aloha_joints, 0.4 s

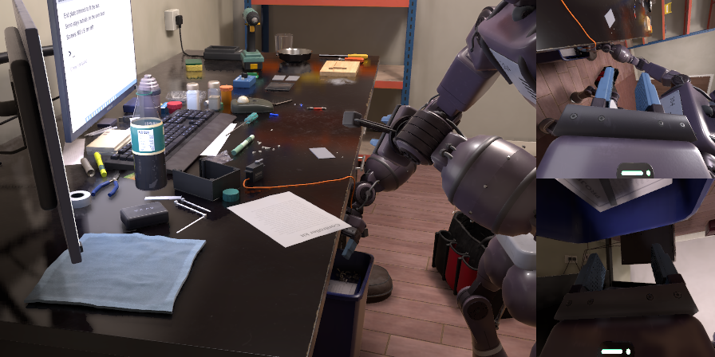R joints 40 47 -37 85 -116 21 138, 615 -220 438, 44 54 -72, -82 56 -8, 72. L joints 29 61 13 133 -65 53 -167, 561 211 904, 19 -95 -27, -44 -32 84, 35. Torso joints 68. Camera 742 1308 1247, 3 -93 -37, -100 -3 0
[0.505, 1.069, 0.231, 2.322, -1.131, 0.923, -2.921, 0.38, 0.701, 0.813, -0.644, 1.492, -2.017, 0.373, 2.407, 0.76, 0.068]

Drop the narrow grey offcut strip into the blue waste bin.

[0.505, 1.069, 0.230, 2.321, -1.132, 0.923, -2.921, 0.38, 0.632, 0.834, -0.648, 1.747, -2.274, 0.530, 2.478, 1.00, 0.068]
